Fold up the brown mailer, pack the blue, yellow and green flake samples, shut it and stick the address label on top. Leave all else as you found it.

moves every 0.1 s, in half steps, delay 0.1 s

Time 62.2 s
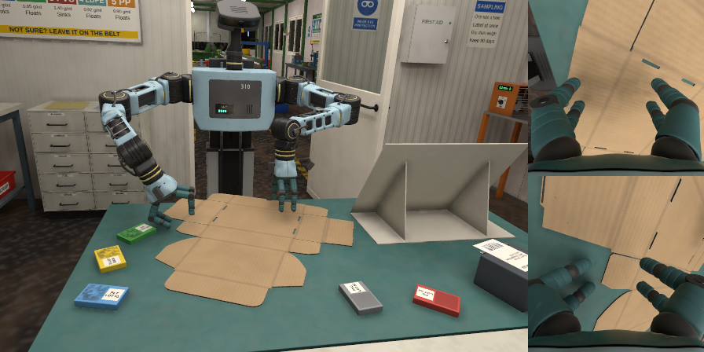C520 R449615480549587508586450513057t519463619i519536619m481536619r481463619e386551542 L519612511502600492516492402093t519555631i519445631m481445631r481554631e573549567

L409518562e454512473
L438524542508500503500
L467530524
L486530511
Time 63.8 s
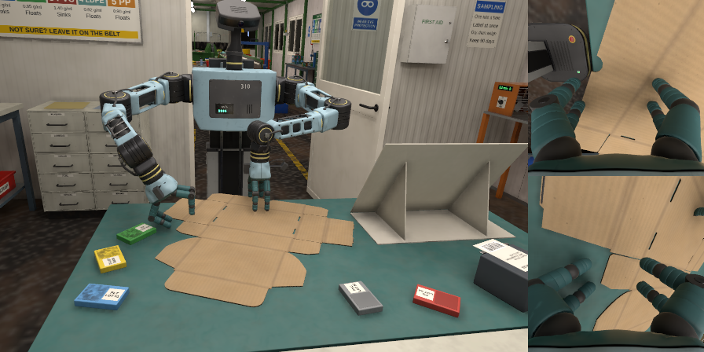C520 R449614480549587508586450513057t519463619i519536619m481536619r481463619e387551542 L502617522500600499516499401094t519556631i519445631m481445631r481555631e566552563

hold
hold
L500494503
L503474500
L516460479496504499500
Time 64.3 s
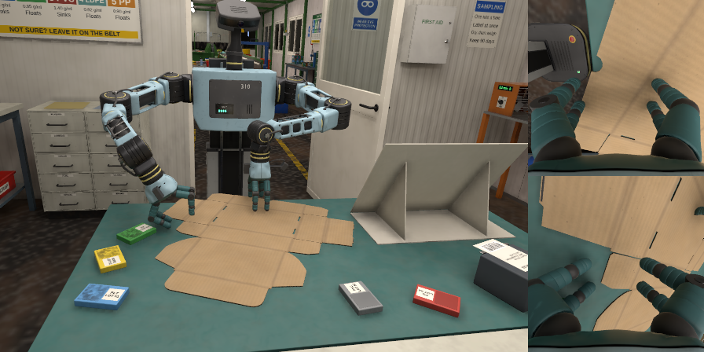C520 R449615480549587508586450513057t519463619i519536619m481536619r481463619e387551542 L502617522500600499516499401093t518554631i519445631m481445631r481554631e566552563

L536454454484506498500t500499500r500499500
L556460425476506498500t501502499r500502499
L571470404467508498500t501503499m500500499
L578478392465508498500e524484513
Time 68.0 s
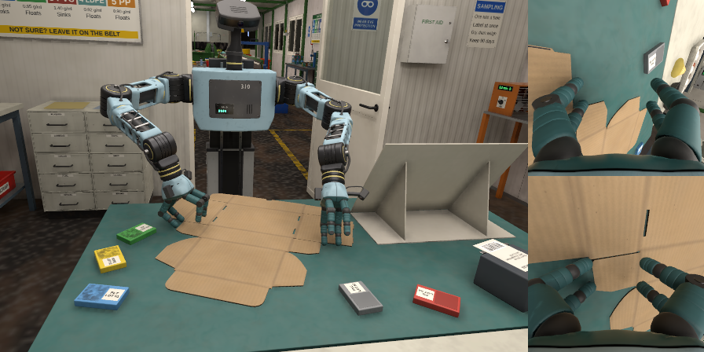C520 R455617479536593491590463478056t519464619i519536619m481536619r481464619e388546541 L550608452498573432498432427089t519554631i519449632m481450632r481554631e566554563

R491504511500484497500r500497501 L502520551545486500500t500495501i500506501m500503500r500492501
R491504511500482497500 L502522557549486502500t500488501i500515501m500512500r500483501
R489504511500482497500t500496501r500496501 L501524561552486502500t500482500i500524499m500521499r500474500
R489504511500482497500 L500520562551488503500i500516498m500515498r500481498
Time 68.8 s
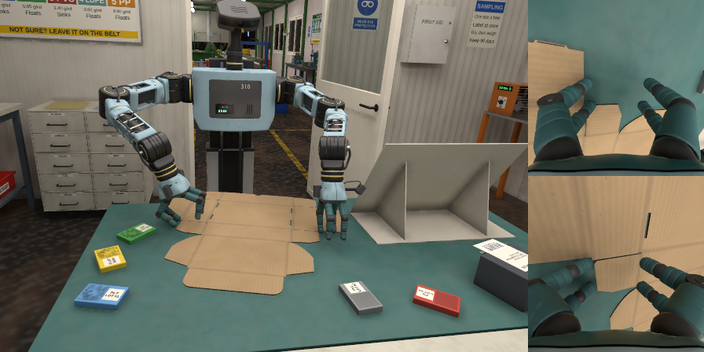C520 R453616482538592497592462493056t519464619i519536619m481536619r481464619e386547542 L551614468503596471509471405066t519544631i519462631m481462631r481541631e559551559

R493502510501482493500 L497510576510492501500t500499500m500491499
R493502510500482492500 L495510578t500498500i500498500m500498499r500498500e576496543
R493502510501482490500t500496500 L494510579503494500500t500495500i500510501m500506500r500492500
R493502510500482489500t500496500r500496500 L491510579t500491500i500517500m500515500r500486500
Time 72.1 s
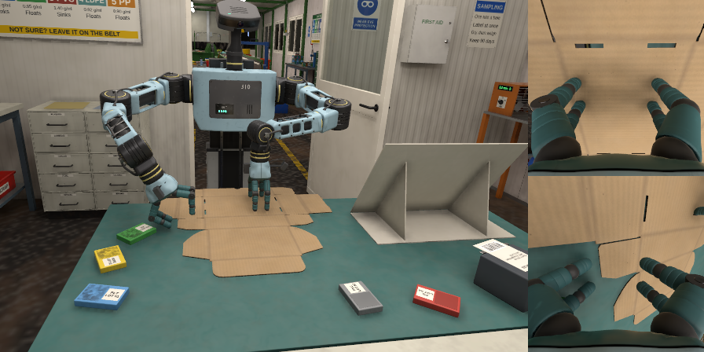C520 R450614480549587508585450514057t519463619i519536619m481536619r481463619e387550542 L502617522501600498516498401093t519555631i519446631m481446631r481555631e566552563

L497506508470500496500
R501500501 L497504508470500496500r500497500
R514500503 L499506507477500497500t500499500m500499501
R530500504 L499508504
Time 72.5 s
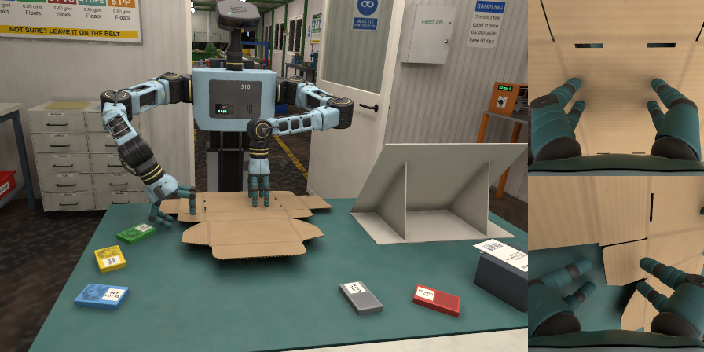C520 R450614480549587508585450514057t519463619i519536619m481536619r481463619e387550542 L502616522503599485515484402092t518555631i519446631m481446631r481555631e568551564

R541500507
R545498509
R540494509 L500514500506500500500i500499500
R528490506 L500518497516500502500
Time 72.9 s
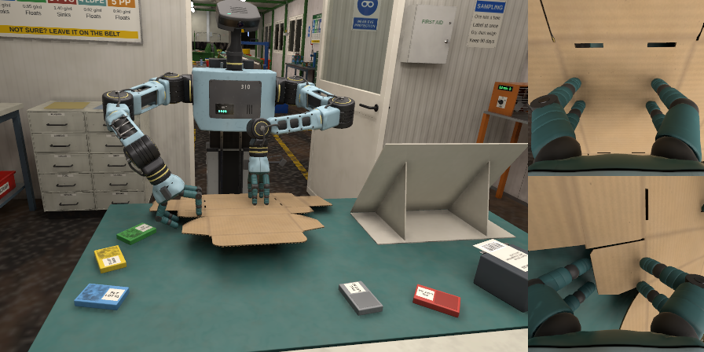C520 R455614480549587508585450514057t519463619i519536619m481536619r481463619e389551541 L502615523503598479515479403093t518555631i519446631m481446631r481553631e569551565

R520486506 L501520496524498502500
R514486503 L501522496528498503500r500499500
L501522496530498504500r500500501
R508492503500500503500t500501500i500498498m500498498r500503498 L500524497527500504500
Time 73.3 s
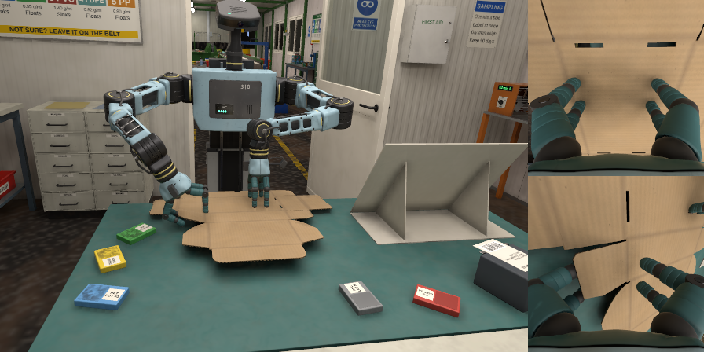C520 R459613481549587508585450514057t519463619i519536619m481536619r481463619e391550540 L502616522502600491515490402093t518555631i519445631m481446631r481553631e567552564

R517486509497500514500t500505499i500493499m500493499r500507499 L501522499520500503500t501498500
R531480514496500527500t500511497i500485496m500485496r500515496
R549476516496500538500t500519493i500474490m500474490r500527490
R561480513494500542500t500522489i500469482m500469482r500532482e575452474 Li500501500m500500499
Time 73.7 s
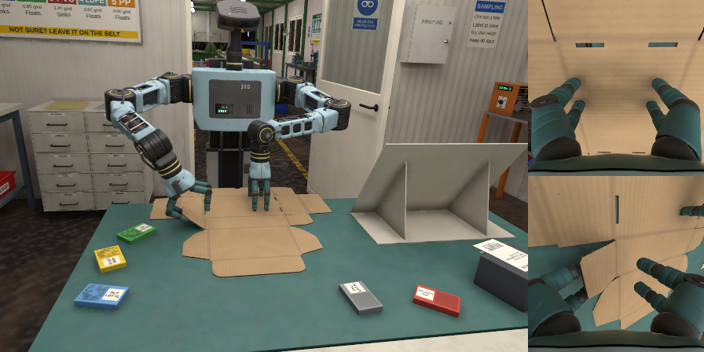C520 R461611482545589507588455515046t519468618i519530618m481530618r481469617e392548539 L502617522499600501516501401094t519555631i519445631m481445632r481554631e566553563

R568488512493500541500t500515492i500478487m500478487r500524486
R571496512493500535500t500498497i500508499m500508499r500493498 L501518501r500500501
R572506510494500528500t500487502i500522504m500522504r500480502 Lm500501500
R571516512496500521500t500487502i500525503m500524503r500478501 Lt500498501
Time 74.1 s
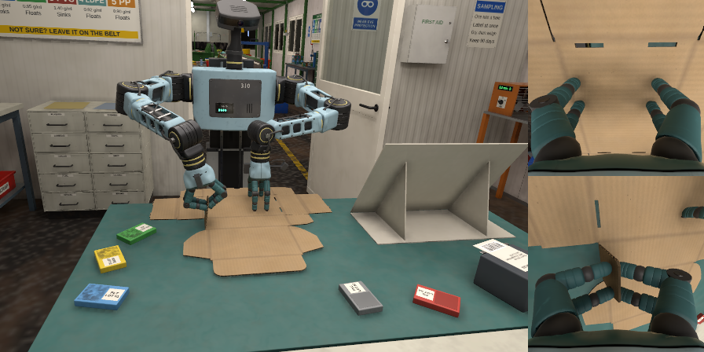C520 R469609484525597504595475515005t519487608i519508607m481508607r481489608e403542536 L502617522499600500516500401094t519555631i519445631m481445631r481554631e566552563

R564532510497500517500i500512501m500512501r500482500 Lt500497501
R558542510t500498499i500502499m500502499r500496499
R545544506i500499499m500499499r500499500
R534542506r500500501
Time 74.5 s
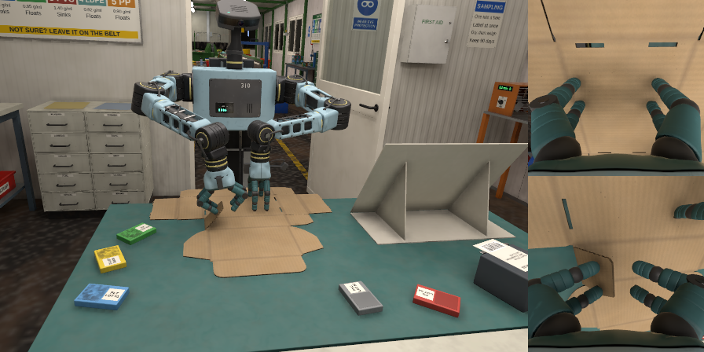C520 R480613486515599503598485516035t519474610i519526610m481526610r481475609e416543534 L502617522499600500516500401094t519555631i519445631m481445631r481554631e565552563

R523538503499500501500r500500501 Lt499497501
R514530503 Li500501501
R507500504499500504500 Lt499496501
R500470503497500506500t500505500i500495499m500495499r500504499
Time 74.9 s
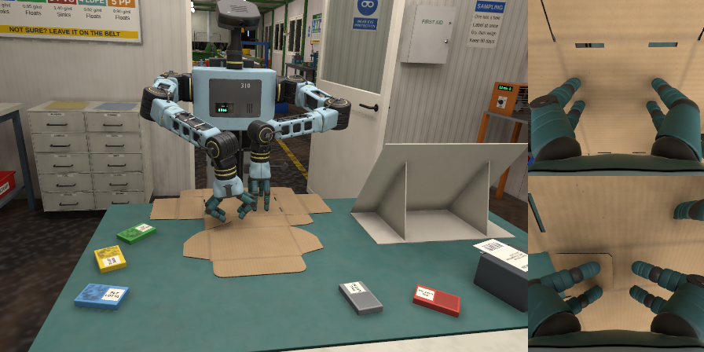C520 R484618487514599503598486516034t519475609i519525609m481525609r481475610e421546535 L502617522500600500516500401094t519555631i519445631m481445631r481554631e565552563

R486448489491500508500
R469444472486500508500t500505500i500495500m500495500r500504499e482460496 Li500502500
R454448450482502507500t500505500i500495500m500495500r500505500e475460500
R444452437477502506500t500505500i500495500m500495500r500505500
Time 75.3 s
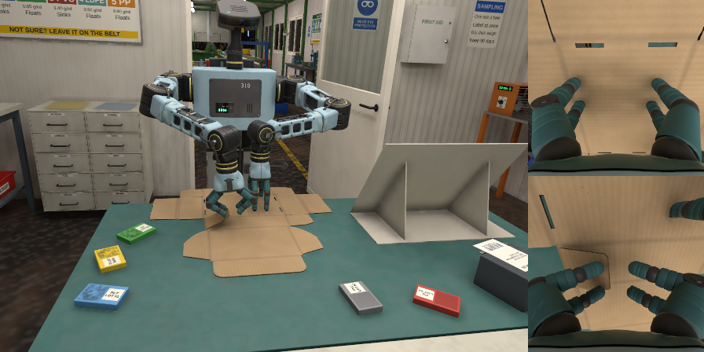C520 R483613486510599499598490516025t519480609i519521609m481521609r481478609e420543535 L502617522500600500516500401093t519555631i519445631m481445631r481554631e565552563

R440456430475502505500t500505500i500495500m500495500r500505500
R440458427473502507500t500505500i500495500m500495500r500505500 Li500502501
R438458426473502507500t500505500i500495500m500495500r500505500 Lt499496501
R442460430475500505500t500505500i500495500m500495500r500505500
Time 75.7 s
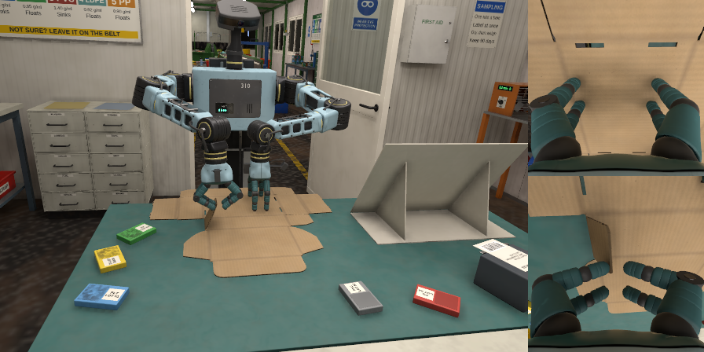C520 R475607477508599488598494516014t519485609i519516609m481516609r481483609e415538535 L502617522500600500516500401093t519555631i519445631m481445631r481554631e565552563

R455470449480500506500t500505500i500495500m500495500r500505500
R473482470t500505500i500495500m500495500r500505500 Lt499495501
Rt500505500i500495500m500495500r500505500
Ri500495500m500495500r500505500 Li500503500
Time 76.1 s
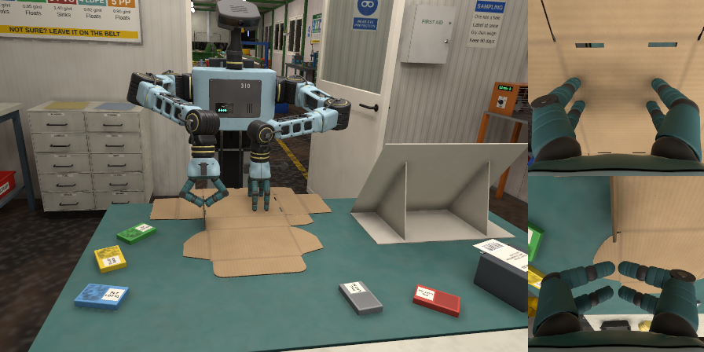C520 R467601467504597475599500517001t519492609i519510609m481510609r481490609e412535535 L502617522500600500516500401093t518555631i519445631m481445631r481554631e565552563

Ri500496500m500496500r500505500 Lr500501500
Rt500502498i500497498m500498498r500502498
Rt500503498m500498498r500502498 Lt500495501
Rr500502498
R500502500i500497498
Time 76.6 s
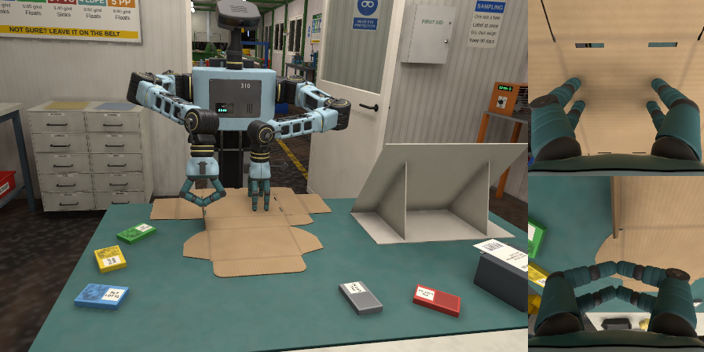C520 R466600466504597474599500516000t519495609i519507609m481506609r481493609e412535535 L502617522500600500516500401093t518555631i519446631m481445631r481554631e565552563

hold
Rt500502499i500497498
R500502497t500501499i500498498
hold
Li500502501
R500502500
Lm500501501
R500506500 L500510500t500499502i500498501m500497501r500505501
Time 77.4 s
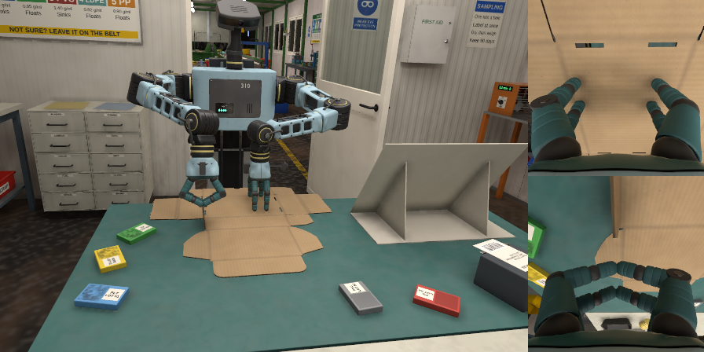C520 R466600466504597474599500516000t519495609i519507609m481506609r481493609e412535535 L502617522500600500516500401093t518555631i519445631m481445631r481554631e565552563

R500516500t500501499 L499494501m500496501
R501524499 L490484496t500500501i500497500m500496500r500506500
R501530499 L475480489
R500532500 L462480487t500491499i500510499m500510499r500491499
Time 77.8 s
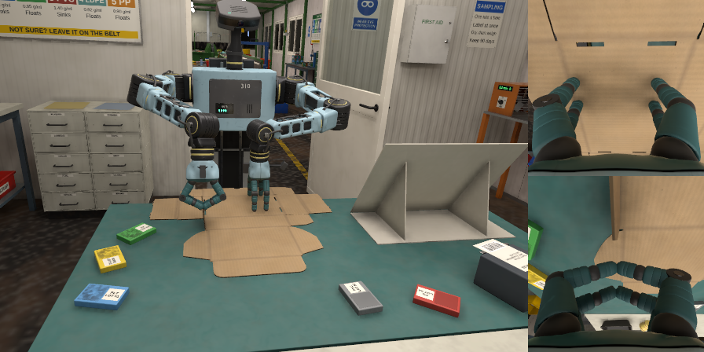C520 R466603465504597475599500516000t519495609i519507609m481506609r481493609e412536535 L501616521500600502515502401095t519555632i519443632m481442632r481559632e565552562

R500530503t500501499i500499499 L459484490
R500530503499500499500 L465492493499500499500t500492499i500510500m500510500r500489500
R501532501 L473498493i500504500m500504500r500496500
R501532501e513514499 L479502493497498500500t500498500i500503500m500505500r500495500e482500493
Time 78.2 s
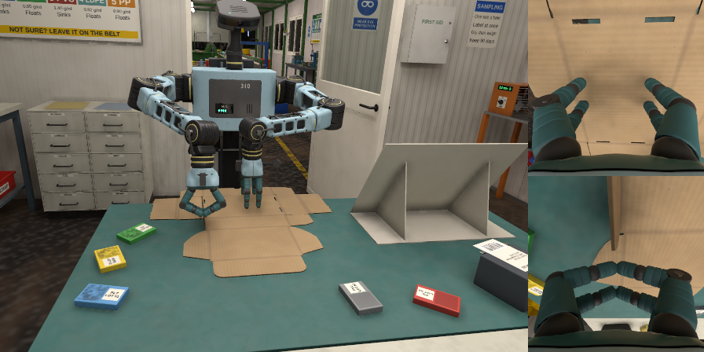C520 R467608465504597475599500516000t519495609i519508609m481506609r481493609e413539535 L495614519500600503515503401076t519545631i519453631m481452631r481549631e559551560

R501530501 L482502493497498500500t500499500r500496500e480498491
R501524504 L483502494496498501500t500495500i500508500m500508500r500492500
R500516508 L484502496t500482498i500527497m500526498r500474498
R499508513 L486506497496500499500t500501500i500500499m500500499r500499500
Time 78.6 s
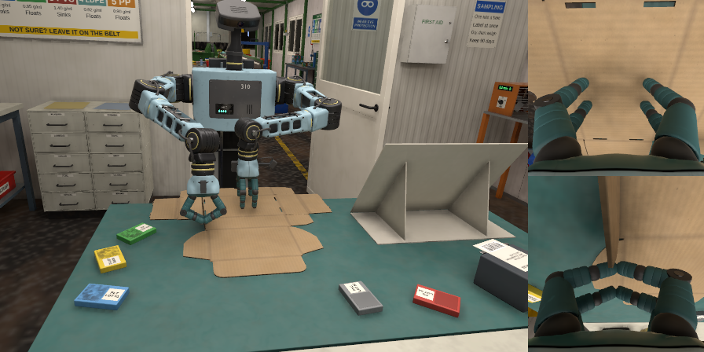C520 R467612465504597474599500516000t519495609i519508609m481506609r481493609e414540534 L492614518500600502516502401067t519542631i519458631m481458631r481543631e556551558

R497504514 L489512497t500506500i500493500m500494500
R497500517 L490520499
R497500517 L494528500
R498494518 L499528501
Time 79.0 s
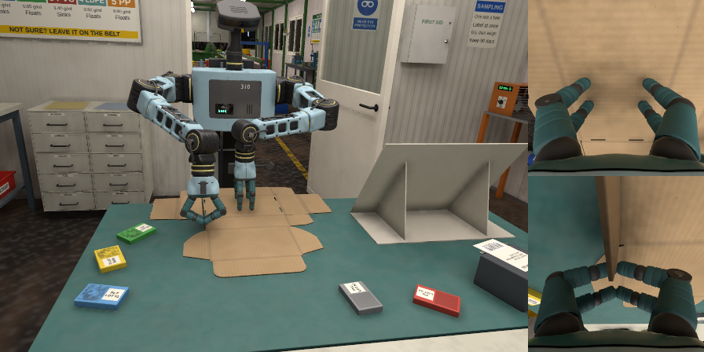C520 R467613467504597474599500516000t519495609i519508609m481506609r481493609e413540535 L490616517501600501516501401069t519543631i519458631m481458631r481542631e554552558

R500484523497500500500 L500522503r500502500
R498478524 L500522503500500500500
R498474527496500499500t500503497i500495496m500495496r500505496 Lm500498500r500502500
R498474530496500499500t500507494i500489491m500489491r500511491
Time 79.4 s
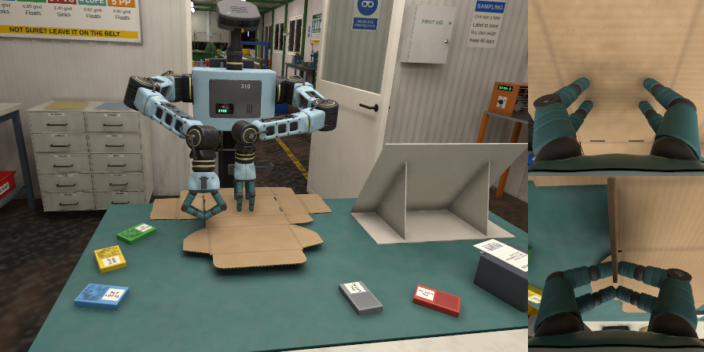C520 R467611470504596473599500516000t519495609i519507609m481506609r481493609e410539535 L490616517500600500516500401071t519544631i519457631m481457631r481543631e554552558

R497472531496500499500t500511490i500483484m500484484r500516484 Li500499500m500498500r500503500
R496474535494500500500t500512489i500481482m500482481r500518481
R496476538494500500500t500513488i500481481m500481481r500519481
R494478540494500500500i500481480e472474508 Lm500498501r500505501
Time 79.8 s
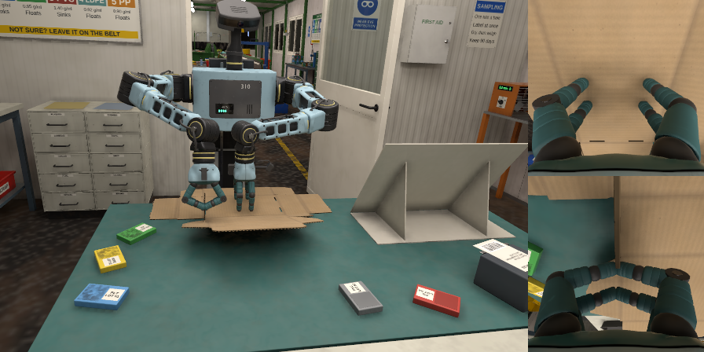C520 R466606474505595470599500516000t519496608i519506608m481504607r481495607e405535536 L490617517500600500516500401071t519543631i519456631m481457630r481542631e554552558

R494482542496500499500t500514488i500480480
R491486542492500497500 Lt500501500
R493488544486500497500 Li500499501r500506501
R491492545480500497500 Lm500497501
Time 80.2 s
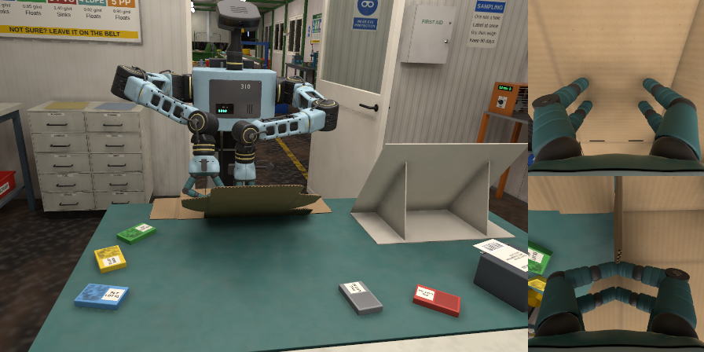C520 R465603479506594466599500516000t519496608i519506609m481504607r481495607e400531537 L490617517500600500516500401071t519543631i519456631m481457631r481542631e554553558

R491494545476500496500 Lt500502501r500507501
R491498545473498496500i500480478
R491502545470498496500
R491506545470500496500 Lt500501500r500507500
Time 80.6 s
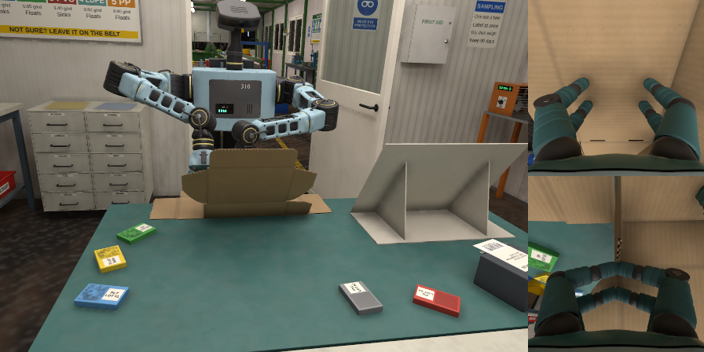C520 R464601486508588454599500516000t519496608i519506609m481504607r481495607e394529539 L490616517500600500516500401071t519544631i519457631m481457631r481542631e554553558

R493508544469500494500
R494512542469500494500e477504508 Lm500495501r500508500
R494514540469500494500 Lr500508499
R496516535473500496500 Li500498500m500495500
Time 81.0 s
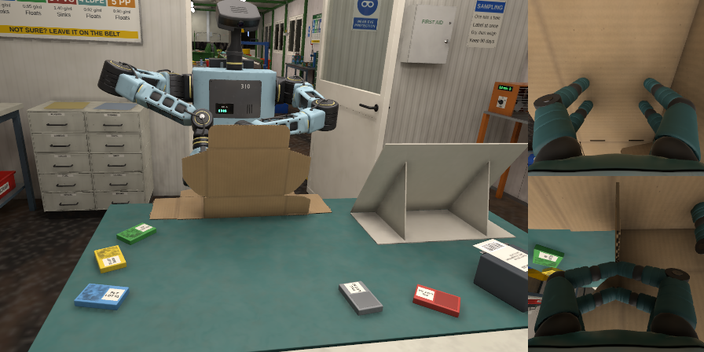C520 R463601492510580440599500516000t519496608i519506609m481504607r481495607e389529541 L490616517500600500516500401071t519545631i519457631m481457631r481543631e554553558

R497520525480500497500 Li500497500r500508499
R500522514487500499500 Lm500495500r500501500
R500524503 Lr500496500
R501526499 Lt500501500r500495501
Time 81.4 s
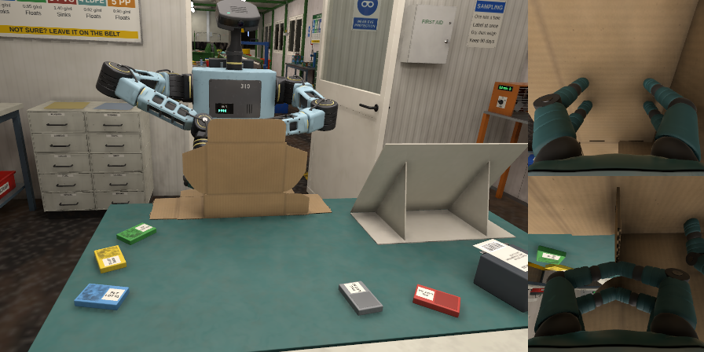C520 R462602495511573432599500516000t519496608i519506609m481504607r481495607e388530542 L490616517500600500516500401071t518544631i519456631m481457631r481550631e554553558

Lm500495500r500496500
Ri500480479 Lr500497500
Lm500494500r500496500
hold
Lr500496500
hold
L501510504t500504500i500493500m500489500r500500501
L503494509t500505500i500492500m500488500
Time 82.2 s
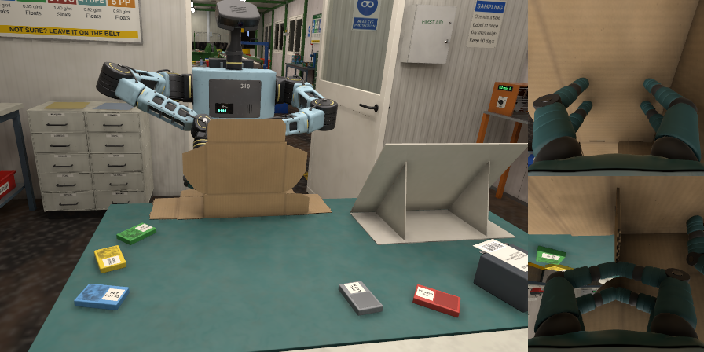C520 R462602495512572432599500516000t519496608i519506608m481504607r481495607e388530542 L490617517500600500516500401072t518544631i519456631m481457631r481545631e554553558

L525478517499500504500i500492500m500488500r500501501
L568466523494500511500m500492500
L607460529491500520500t500495498i500504500m500507499r500495497
L636466532491500525500t500494499m500512497r500496497e654488593
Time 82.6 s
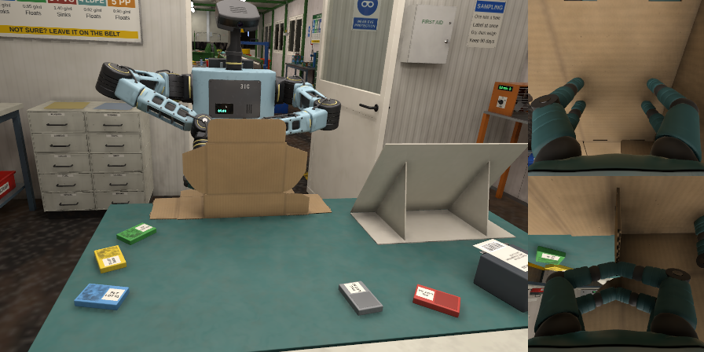C520 R462602495512572432599499516000t519496607i519506608m481504607r481495607e388530542 L493614519499600499516499401083t518549631i519449631m481446631r481547631e559552559

L650474529491500528500t500494496i500505500m500512496r500496496e652490614
L657484522491500531500t500497497i500505498e638494628
L658494515491500531500t500499498i500504497m500502499r500500499e619496635
L661500510490502532500t500496500i500506501m500506499r500494499e600496638
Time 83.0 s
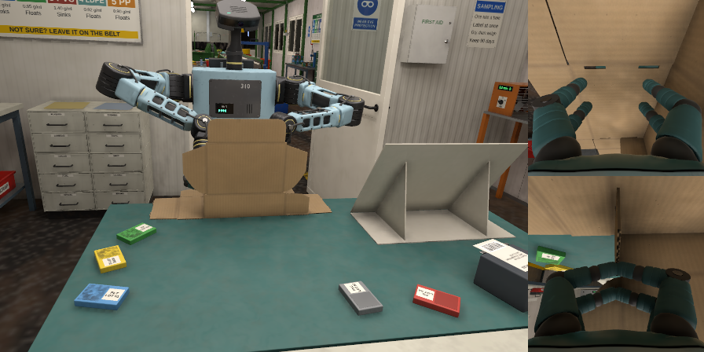C520 R462602495512572432599500516000t519496607i519506608m481504607r481495607e387530542 L514610524485599494516496401071t518542627i519455631m481458628r481542628e581551575

L654504502491502531500t500500499i500502497m500500499r500500499e576496625
L646504494490502530500t500501499e554494606
L619506472493500524500t500502500
L584504445m500499500
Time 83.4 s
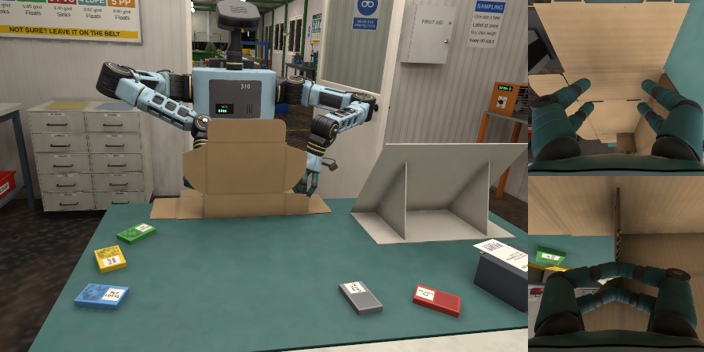C520 R462602495512572432599500516000t519496607i519506608m481504607r481495607e387530542 L537610524468594489516494401066t518541626i519459628m481459627r481540627e595550594

L541504431
L500502432
L471502450
L451502473497500500500
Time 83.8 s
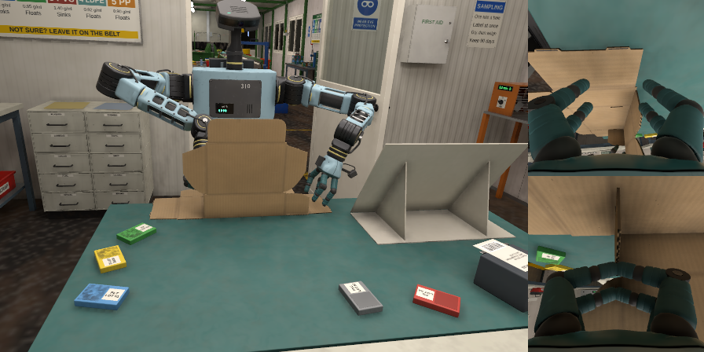C520 R462602495512572432599500516000t519496607i519506608m481504607r481495607e387530542 L547610516461591487517494402067t518542627i519458627m481458627r481541627e595551594

L446502502493500499500
L449504534489500497500
L454506553489500497500
L453504563490500499500
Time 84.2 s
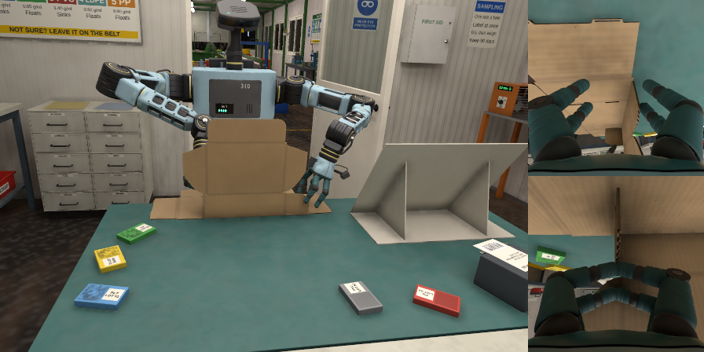C520 R462602495512572432599500516000t519496607i519506608m481504607r481495607e387530542 L539610514462591485517491402067t518542627i519458627m481458627r481542627e593552591

L446502559494500497500
L437500551497500491500
L428500535499498484500e490496476
L422500518496498479500r500498501e475496449
